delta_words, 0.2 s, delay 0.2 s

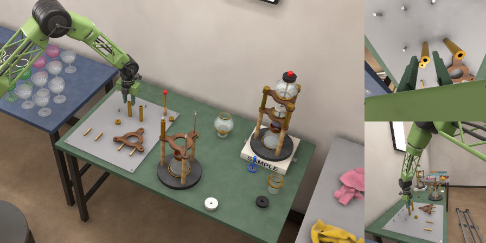R -222 1466 1645, -1 100 0, 92 0 -39, 34. Base. Camera 1556, 2 69 72, 100 -4 0

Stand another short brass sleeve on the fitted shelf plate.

R right 1 down 23 away 1 tipaway 0 B500500500
